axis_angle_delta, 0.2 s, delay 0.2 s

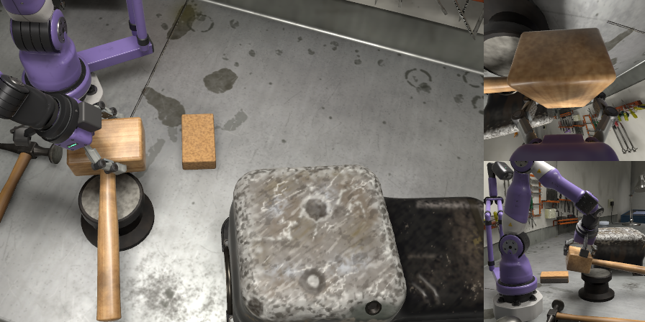R 224 52 1036, 2 59 -81, -92 33 21, 74. Camera 733 -14 1732, -48 27 -83, 44 90 4

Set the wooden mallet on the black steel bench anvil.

position: 0.0 -0.2 -1.3; rotation: -0.75 -0.60 -0.28 0.4; gripper: 6.4
